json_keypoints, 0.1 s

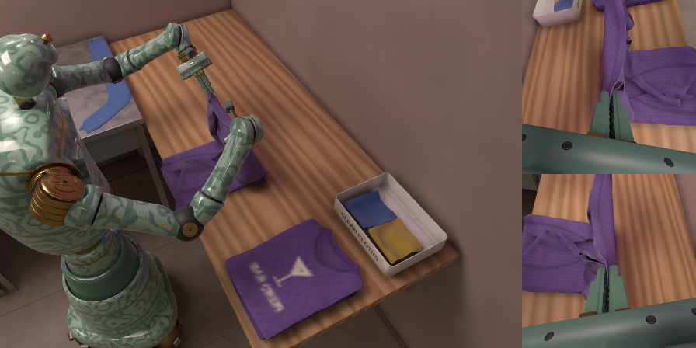R 580 -105 1066, 17 67 -72, 91 17 37, 4. L 575 143 1066, 20 -67 -72, -92 14 -38, 3. Base. Camera 248 -984 1984, 26 59 -77, 89 -45 -3
{"right": {"points": [559.9, -185.5, 1152.4, 569.6, -107.0, 1061.3, 591.4, -103.0, 1070.2]}, "left": {"points": [551.2, 223.0, 1151.9, 564.2, 144.7, 1061.2, 585.2, 141.5, 1069.8]}, "base": [0.0, 0.0, 0.000]}

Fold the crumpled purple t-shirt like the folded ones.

{"right": {"points": [560.0, -185.3, 1152.7, 571.3, -106.5, 1062.3, 589.5, -103.2, 1069.7]}, "left": {"points": [551.3, 222.8, 1151.8, 564.6, 144.3, 1061.4, 584.7, 141.3, 1069.5]}, "base": [5.4, 0.0, 0.000]}
